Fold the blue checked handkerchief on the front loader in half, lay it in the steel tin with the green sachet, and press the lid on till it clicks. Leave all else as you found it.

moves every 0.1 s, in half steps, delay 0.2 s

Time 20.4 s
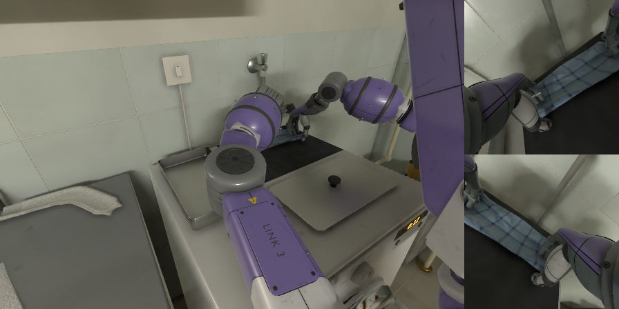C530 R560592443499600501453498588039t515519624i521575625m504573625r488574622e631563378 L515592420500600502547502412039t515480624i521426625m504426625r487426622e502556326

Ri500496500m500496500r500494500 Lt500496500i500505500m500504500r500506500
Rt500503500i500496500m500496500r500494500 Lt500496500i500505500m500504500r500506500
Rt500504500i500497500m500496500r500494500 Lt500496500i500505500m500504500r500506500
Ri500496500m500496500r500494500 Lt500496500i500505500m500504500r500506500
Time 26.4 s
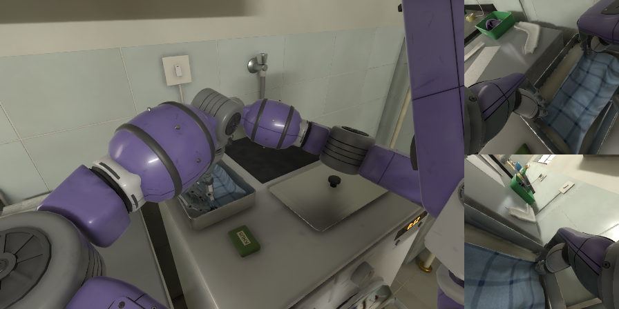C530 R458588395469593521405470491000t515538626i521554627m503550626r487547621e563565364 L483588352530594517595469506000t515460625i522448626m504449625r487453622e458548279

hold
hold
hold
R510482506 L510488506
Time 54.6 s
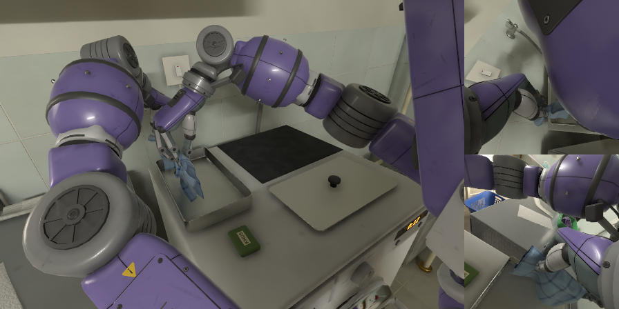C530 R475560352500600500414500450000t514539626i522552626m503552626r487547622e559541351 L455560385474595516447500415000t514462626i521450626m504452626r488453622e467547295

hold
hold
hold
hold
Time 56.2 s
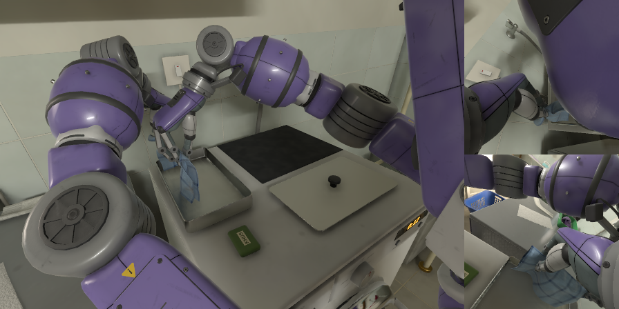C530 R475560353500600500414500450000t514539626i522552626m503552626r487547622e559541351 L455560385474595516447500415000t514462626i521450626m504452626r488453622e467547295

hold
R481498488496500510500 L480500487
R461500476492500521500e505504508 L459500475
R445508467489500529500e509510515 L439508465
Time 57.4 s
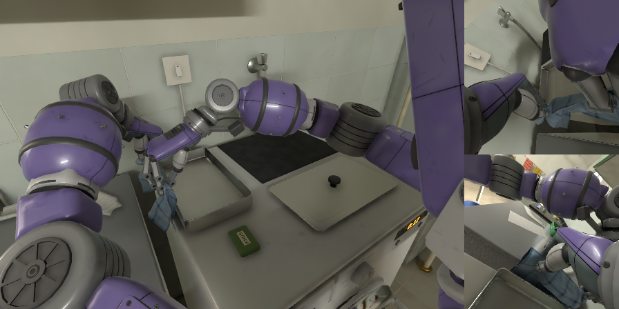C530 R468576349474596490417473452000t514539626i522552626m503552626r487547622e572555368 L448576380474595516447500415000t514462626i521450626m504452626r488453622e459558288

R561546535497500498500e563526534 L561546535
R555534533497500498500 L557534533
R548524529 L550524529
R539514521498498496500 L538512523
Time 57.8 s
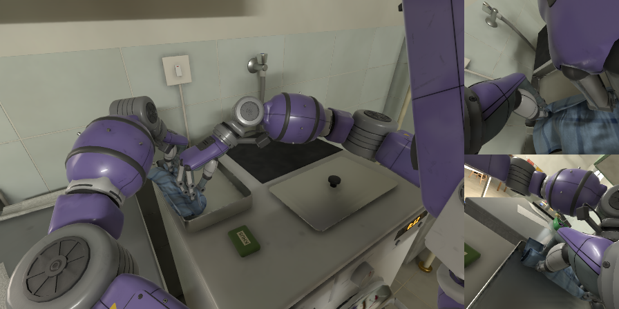C530 R481587356475596488417472452000t514539626i522552626m503552626r487547622e585562375 L461587388474595516447500415000t514462626i521450626m504452626r488453622e461561291

R532506520 L531506519
R527504517 L527504517
R526504516498500499500 L526504516
R515502509 L515502509
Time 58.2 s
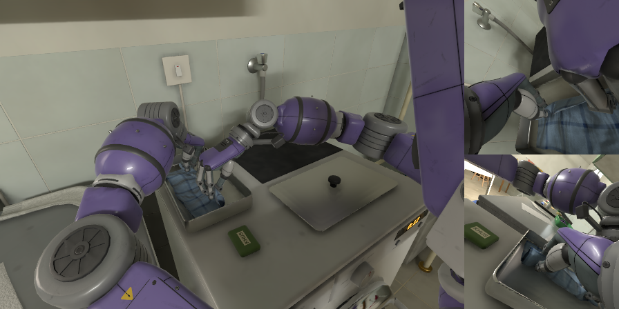C530 R489589361476596487417473452000t514539626i522552626m503552626r487547622e591564378 L469589393474595516447500415000t514462626i521450626m504452626r488453622e463562295

hold
hold
R500500500
hold
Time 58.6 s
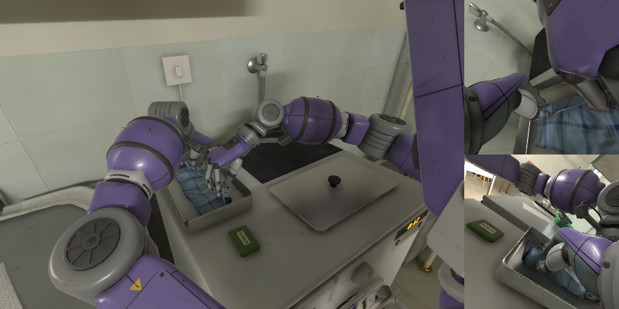C530 R491590362477596486417473452000t514539626i522552626m503552626r487547622e593565378 L472590394474595516447500415000t514462626i521450626m504452626r488453622e464562297

Rt502513495i499493497m501498498r500501500 L500500500t501490497i500505498m500502499r500498500
R500498500t501503498i499502499m501505499r500508500 L500498500t501498498i500497500m500494500r499491501
R503490502t501491499i500512500m500513500r499516500 L498488499t501506499i500488501m500484501r500487501
R512476507t501487499i500515500m500514500r500517500 L499472497t501509499i499484501m501486500r500485500
R521458515t500486499i500513499m500511500e513474501 L500454496t501510500i500485500m500488500r500489499
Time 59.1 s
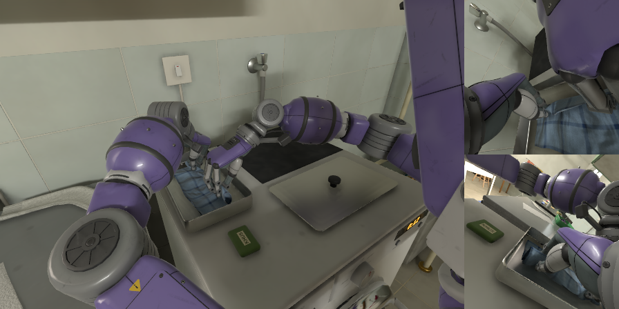C530 R491589363477596486416473452000t514540625i521554626m504554625r487551622e593565378 L472589394474595516447500415000t514463625i521450625m504450625r487448622e464561297

R525438520t500492500r501507500e514466499 L506438494t500506500i500492499r500493499
R522444518t500497500i500502500e510476499 L506448494t500502500i500498499
R510470511e506488499 L504472498
R501494503e498494499
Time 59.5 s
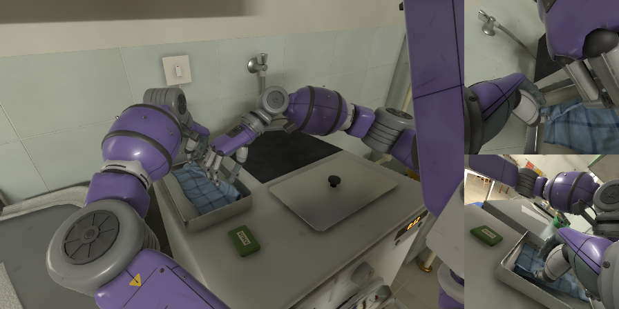C530 R496579366477596486416473452026t515526624i521568625m504567625r487567622e596559378 L473579393474595516447500415022t515472625i521434626m504435626r487435621e465556297

hold
hold
R504502500 L502500497
R525500501501500498500t500494500i500505500m500506500r500506500 L510500480498504499500t500505500i500494500m500495500r500495500
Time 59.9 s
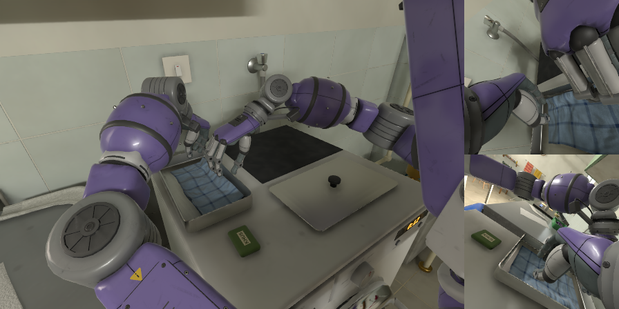C530 R496577366477596486416473452027t515526624i521568626m504567625r487568622e596559378 L473577393474595516447500415022t515472625i521435625m504435626r487434621e465556297

R551496501503500495500 L520498456495508497500t500511500i500489500m500489500r500489500e480496467
R577494500505500491500t500495500 L533496431493514493500t500516500i500484500m500484500r500487500
R596494500506500490500i500502500e577488505 L541494415492516490500t500516500i500485500m500484500r500486500
R605494501507498488500e587484500 L545494408490518489500i500490500r500489500
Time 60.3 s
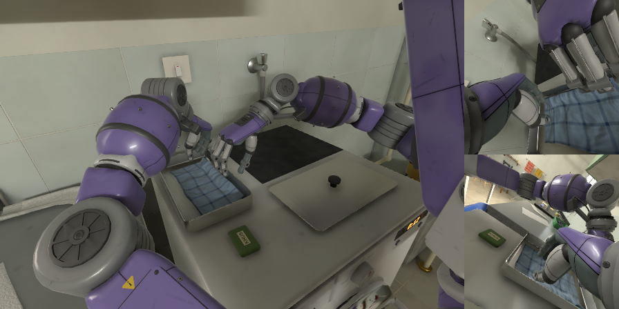C530 R504577367479597488416476452036t515521624i521572626m504573625r487573622e605558379 L476577387476596515444499417036t515479625i521427625m504427626r487427621e462556291

R609494501506498487500 L547494404488518488500
R610494500506500487500 L547496404488518488500
R609492501506500487500 L547496404488520488500e480504445
R609494501507498485500e580494481 L545496403488520488500
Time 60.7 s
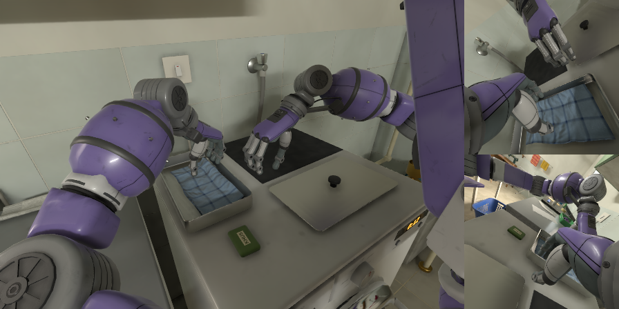C530 R527576367487599493414485450038t515520624i521573626m504573625r487574622e624556379 L486576367485598511433499425062t515492625i521415625m504414626r487414622e456558279

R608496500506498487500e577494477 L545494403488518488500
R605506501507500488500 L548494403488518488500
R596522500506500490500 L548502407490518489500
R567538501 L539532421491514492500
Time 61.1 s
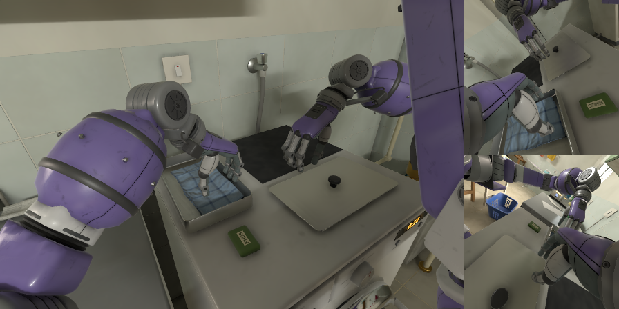C530 R550575367496600498414495450038t515520624i521573626m504573625r487574622e641556374 L496575346494600506424499435063t515492625i521415625m504414626r487414621e453558267

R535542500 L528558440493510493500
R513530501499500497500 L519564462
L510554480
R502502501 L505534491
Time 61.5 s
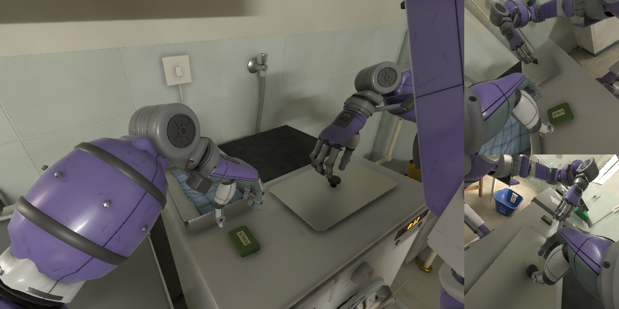C530 R563583367499600500414499450038t515520624i521573626m504573625r487574622e650561370 L504583330499600501418500443063t515492625i521415625m504414626r487414621e451564258

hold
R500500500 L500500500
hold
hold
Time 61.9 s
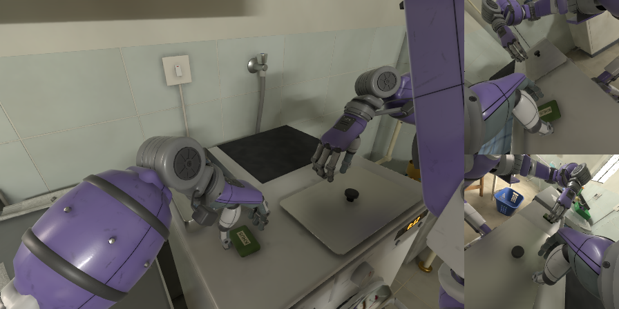C530 R564583367500600500414500450038t515520624i521573626m504573625r487574622e650561370 L505589328500600501418500443063t515492625i521415625m504414626r487414621e451566256

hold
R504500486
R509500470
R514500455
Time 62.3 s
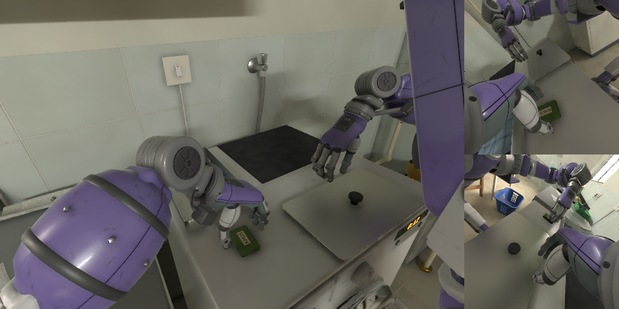C530 R563583367500600500414500450038t515520624i521573626m504573625r487574622e650561370 L505588328500600500418500443063t515492625i521415625m504414626r487414621e451566256

R516500447
R516500451e521496485
R511500462e517492487
R508500479e510494492
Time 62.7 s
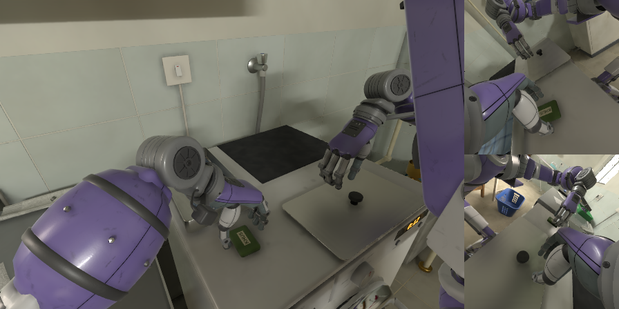C530 R566583358500600501413500450038t515520624i521573626m504573625r487574622e655561368 L505588328500600500418500443063t515492625i521415625m504414626r487414621e451566256

Re501500498
hold
hold
R505500489498500499500
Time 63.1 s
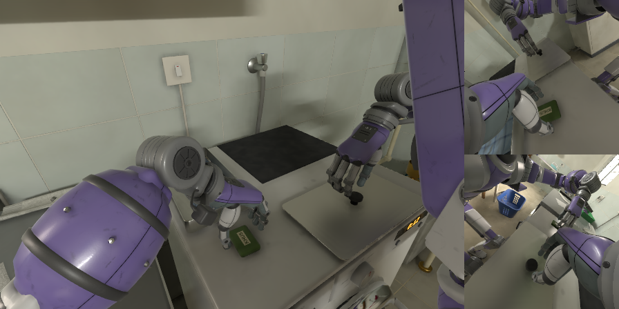C530 R568583354500600500414500450038t515520624i521573626m504573625r487574622e656560367 L505588328500600500418500443063t515492625i521415625m504414626r487414621e451566256

R508500479
R507500485
hold
R500500500
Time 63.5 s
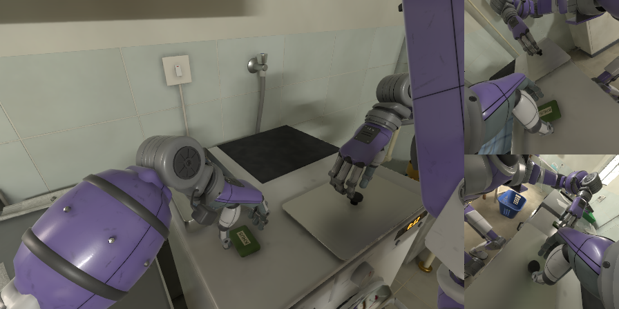C530 R569583351500600500414500450038t515520624i521573626m504573625r487574622e657561366 L505588328500600500418500443063t515492625i521415625m504414626r487414621e451566256

hold
hold
R500516500t500506500i500494500m500495500r500494500 L500516500t500495500i500505500m500505500r500505500
R500530500 L500530500
R502524501i500494500m500495500r500494500 L500524500498498499500t500495500i500505500m500505500r500505500
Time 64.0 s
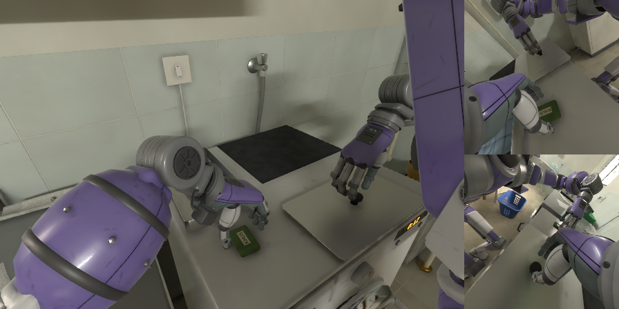C530 R569584351500600500414500450036t515521624i521572626m504573625r487573622e657561366 L505590328500600500418500443061t515491625i521415625m504415626r487414622e451566256

R500512500t500501500i500494500m500495500r500494500 L500510500t500496500i500505500m500506500r500505500
Rt500499500i500494500m500495500r500494500 L500504500500500500500t500496500i500505500m500506500r500505500
Ri500494500m500495500r500494500 Lt500496500i500505500m500506500r500505500
Ri500499499m500495500r500494499 Lt500496500i500505500m500506500r500505500
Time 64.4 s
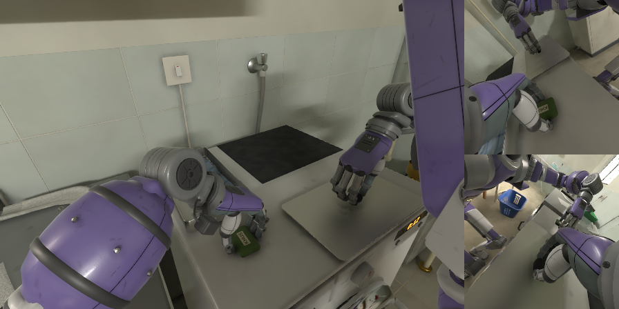C530 R569588351500600500413500450025t515525625i521565626m504566625r487564622e658562365 L505593328500600500418500442048t515486625i521422625m504423626r487421622e451568255

Rm500495500r500494499 Lt500501500i500505500m500506500r500505500
Rt500502500i500498500m499500500 Li500505500m500501499r500502500
Rt500509498i499494499m500499499 Li500505500r500499500
Rt501514497i499491498m500498498 Li500505500
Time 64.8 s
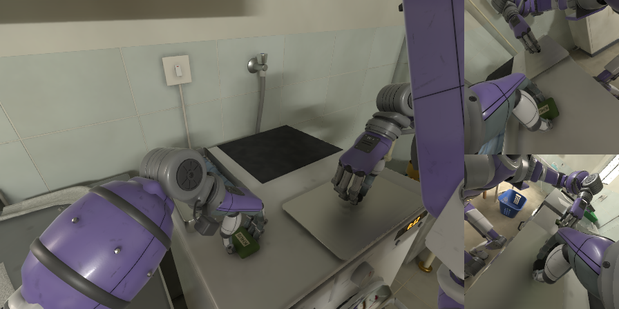C530 R569588351500600500413500450025t515523625i521563625m504562626r487557621e658562366 L505593328500600500418500443044t516486625i521428625m503427626r487426622e451568255

Rt501514497 Lt500494500i500502500m501503500r500501500
Ri500491497m500496498r500499501 Lt500487498i500505498m501505499
Lt501481497i500508498m500506499
R500496500r500499500 L500496500t501481497i500509498r500503499
R500478500m501496499 L500476500t501481497i500511498m500507499e501486503
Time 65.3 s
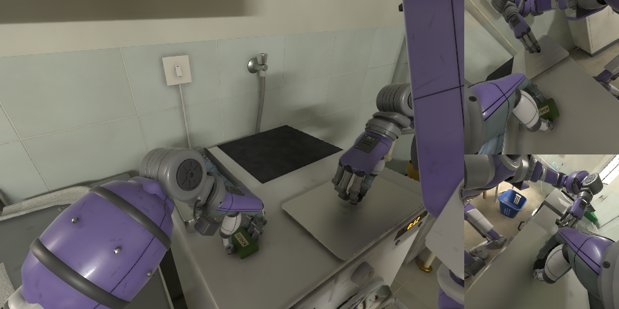C530 R569588351500600500413500450022t515525624i521561626m504562625r487556622e658562366 L505593328500600500418500443041t516485625i521430625m504428625r487426622e451568255

R499456502501502503500 L498454503e503474511
R491436511501510503500 L493434515t500482497
R482430522499520502500t501514497 L484428530
R470450533497530501500t501516496i499490497 L469452558
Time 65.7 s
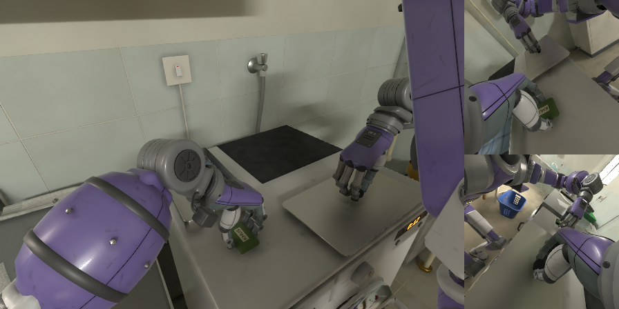C530 R569581351499600500413499451022t515525624i522561625m504562625r488556621e656559366 L504586329500600500418500442040t516484625i521430626m504428626r487427621e451563258

R461472544499538502500t502517496i499489497m500495499 L454480582
R459490548499542502500t502518495m500495498 L449500591e513492567
R459494548499542502500i499488496e476496513 L448504592
R458494545499542502500e476496513 L449506591
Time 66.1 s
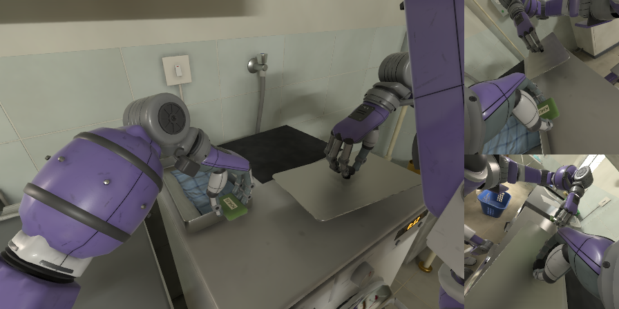C530 R562572359499600499404498473021t515526624i522561626m504562626r487556621e651555369 L497578343500600500418500443040t516485625i521430626m504429626r487427621e453561271

R458496545498542503500 L451516587
R459494548500544504500 L462538570
R460494546501542503500 L475560545
R459494543499542502500e463494515 L485558524
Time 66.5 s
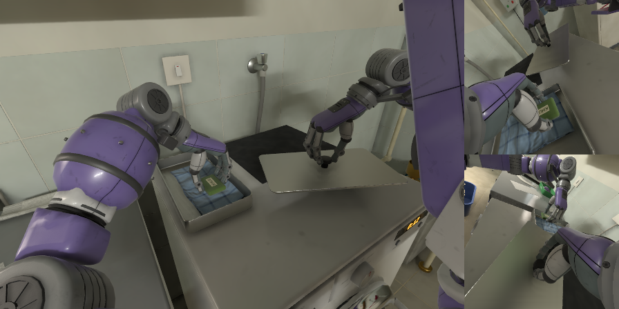C530 R553571369497600497400497505021t515526624i522561626m504562625r487556621e646554371 L487580362501600499418500443040t516485625i521430626m504429626r487427621e457562285

R458494545499542502500 L493544512e498514499
R459496548499542502500 L497522505
R459494548499542502500 L499506502
R459496548499542502500
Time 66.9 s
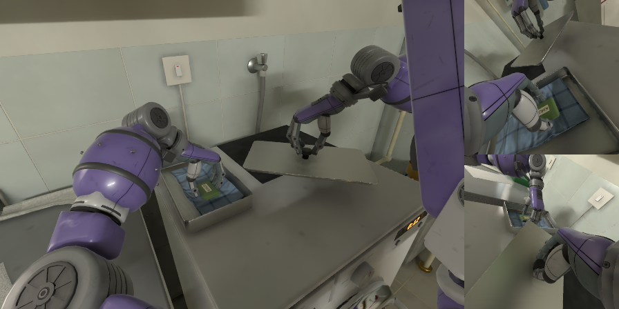C530 R544570379495600498407496535021t515526624i522561626m504562625r487556621e637551374 L484591367500600500418500443040t516485625i521430626m504429626r487427621e458565286

R456498548501542503500
R454500552501542503500
R456500548499540502500
R463500541499534502500
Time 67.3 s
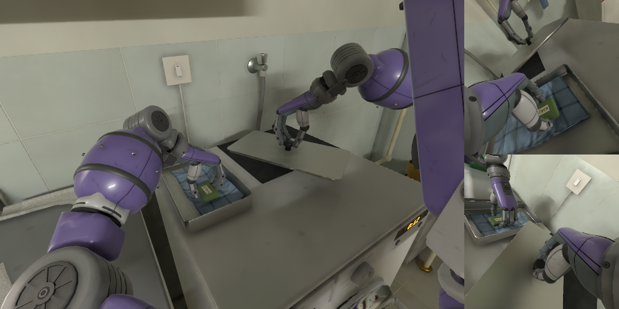C530 R535570390493600498422495563021t515526624i522561626m504562625r487556621e627548376 L484591367500600500418500443040t516485625i521430626m504429626r487427621e458565286

R472498530501524503500
R486498515502512501500
R497500505
hold
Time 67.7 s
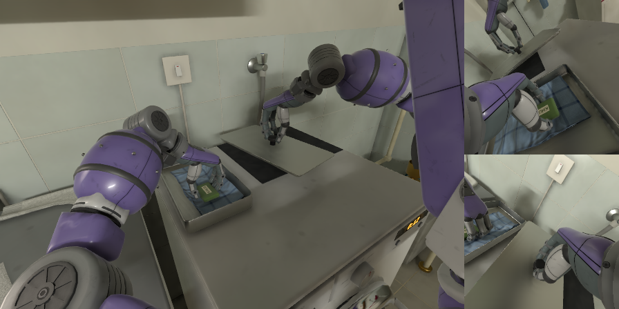C530 R527570398491600499438495578021t515526624i522561626m504562625r487556621e619546376 L484591367500600500418500443040t516485625i521430626m504429626r487427621e458565286

hold
Li499511497m500507497r501501500
hold
hold
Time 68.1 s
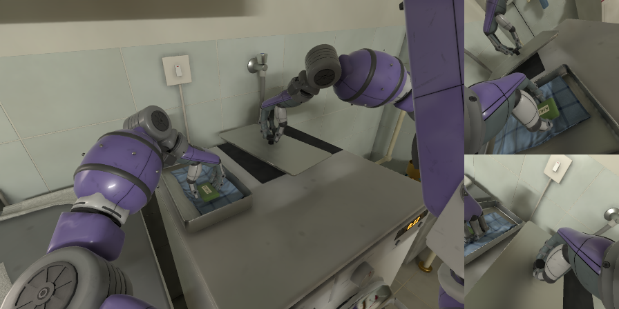C530 R527570398492600500438495578021t515526624i522561626m504562625r487556621e619547377 L484591367500600500418500443040t516485625i521430626m504429626r487427621e458565286

Lt499490499i500505499m500503499
L500498500t500499500i501500500m500500501r499500500
Lt500501500i500499500m500499501r499499500
L500492500t500501500i500498500m500498500r500498500
L501476498t500502500i500498500m500498500r500497500
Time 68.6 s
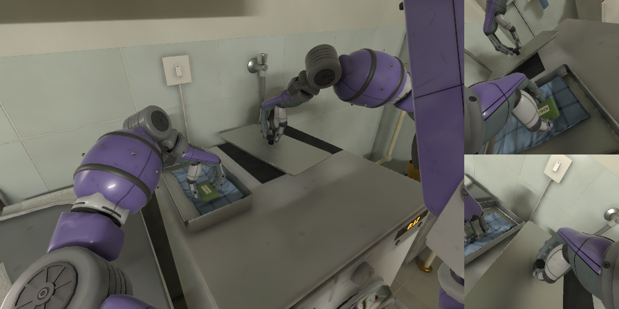C530 R527570398492600500438495578021t515526624i522561626m504562625r487556621e619547377 L484591367500600500418500443042t516486625i521429626m504428626r488427621e458565286

L499454497t500502500i500497500m500497500r500496500
L490430494500494500500t500504500i500492500m500493500r500495500
R497498498500502500500 L477420488500488500500t499502500r500496500
R478498489500504500500t503517496 L458436477500478500500t499499500r500497500
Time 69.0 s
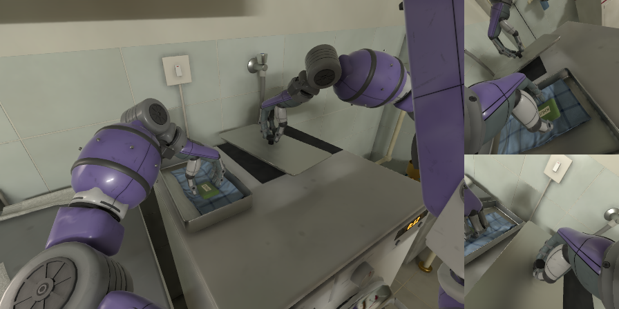C530 R527570398492600500438495578021t515526624i522561626m504562625r487556621e619547377 L483584366500600500418500442047t516488625i521426626m504425626r487423621e458561287

R455498482500506500500e455484496 L441458466499468502500t499497500e488478455
R428500472500508500500e436482494 L431476463500464500500e482484445
R412500464501510503500e417482489 L433482464500464500500
R403500459501512503500e404478481 L433486464500464500500
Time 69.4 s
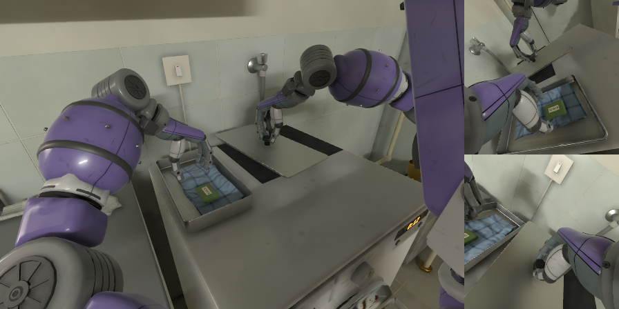C530 R521570396491600500441495580021t515526625i522561626m504562625r487556621e610544376 L473572361500600500431499428053t515488625i521420626m504420626r487420621e456556279

R403498459502512501500 L434486462500464500500
R401498458500512500500 L432486461500464500500
R400502460499512502500 L433486464500466500500
R402502461501510503500 L435486465499466502500
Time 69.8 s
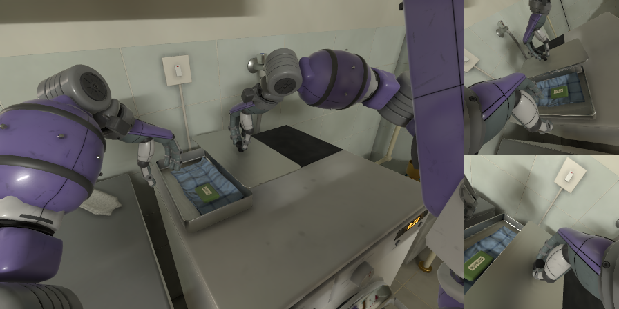C530 R500570387491600501448494585021t516526625i522561626m504562625r487556621e589540370 L459569353500600500453500412052t515487625i521420626m504419626r487419621e453556269

R408504462502508501500e407498445 L438486467499466502500
R426508468502506501500e424502451 L448488470500472500500
R448510478e451504465 L462492477500480500500
R471506489 L481494488
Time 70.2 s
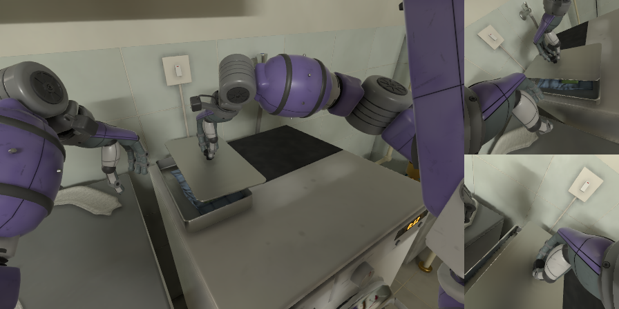C530 R480571379491600501454495589021t516526625i522561626m504562625r487556621e569541360 L445566346500600500476500403052t515487625i521420626m504419626r487419621e453556262

hold
L500500500
R502500501
hold
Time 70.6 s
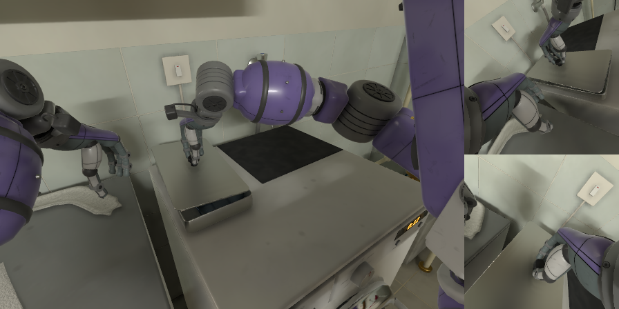C530 R475572377490599502455494589021t516526625i522561626m504562625r487556621e565541357 L442565343500600500482500402052t515487625i521420626m504419626r487419621e452555261

L500500500500498500500
hold
hold
R500508500500496500500t501517495i499487495
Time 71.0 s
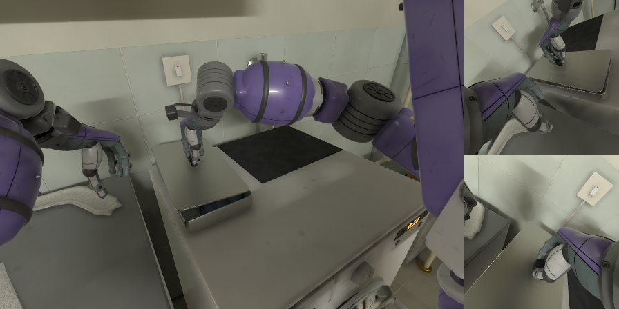C530 R475572377490599502455494589021t516526625i522561626m504562625r487556621e565541357 L441565343500600500483500401052t515487625i521420626m504419626r487419621e452555261

R500516500498494499500
R500516500
R501510498
R503504495 L500500500
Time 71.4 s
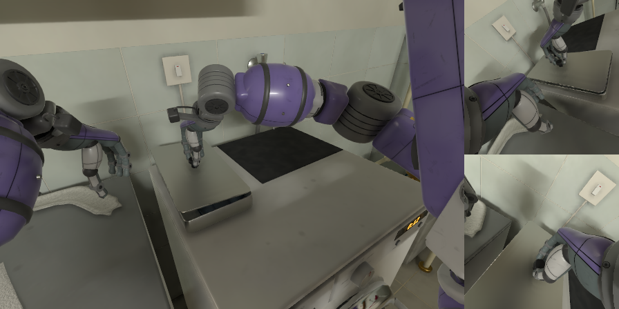C530 R475575377490600501452495588021t515526624i522561626m504562625r487556621e566543359 L441565343500600500483500401052t515487625i521420626m504419626r487419621e452555261

R505502491498500499500
R503506495495498497500
R503508499493498496500
R507506504495500497500
